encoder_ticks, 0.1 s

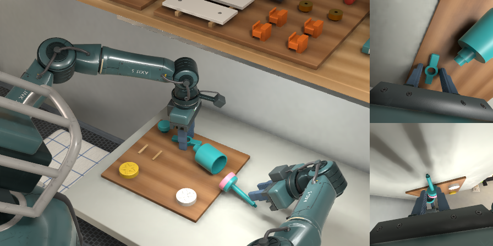R joints 104 26 -120 59 -16 69 90, 570 -77 60, -15 73 -67, -98 -20 -1, 24. L joints 112 26 -125 68 -62 76 -24, 576 204 22, 0 0 -100, -84 -55 0, 43. Torso joints 293. Base. Camera -102 -718 1007, 46 63 -63, 80 -60 -1
3233,2340,681,2722,1863,2837,3074,24,3321,2341,630,2826,1343,2911,1778,43,293,0,0,2048

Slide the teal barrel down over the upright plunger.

3234,2341,681,2724,1863,2836,3074,24,3331,2368,664,2820,1370,2928,1728,43,293,0,0,2048
